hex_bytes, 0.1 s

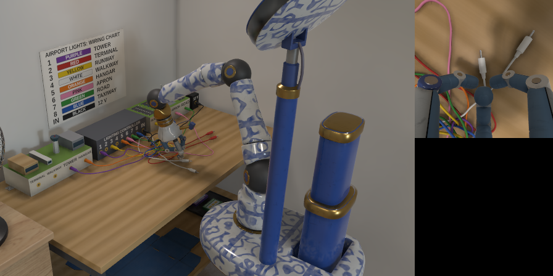R -77 933 1623, 31 95 4, -50 19 -85, 21, tips 0 -18 132, 15 9 132, 17 -10 95. Base. Camera 960, 2 46 89, 100 -4 0

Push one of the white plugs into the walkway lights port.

7F87FE7FC8017FC7F5DA3800800800800800800800800800800800800
